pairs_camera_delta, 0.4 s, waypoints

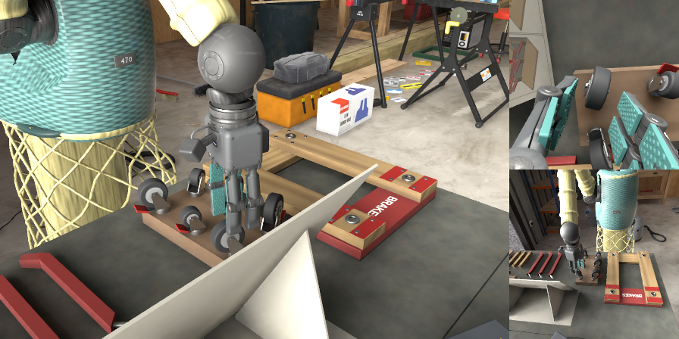R -30 62 733, 0 88 47, -45 -42 79, 47. Base. Camera 509, 0 -88 -47

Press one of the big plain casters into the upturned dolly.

position x=+0 y=+45 z=+24 rotation rx=+0.0 ry=+0.0 rz=-0.1 grip=-1 | base forward=+0 left=+0 turn_left=+0.0
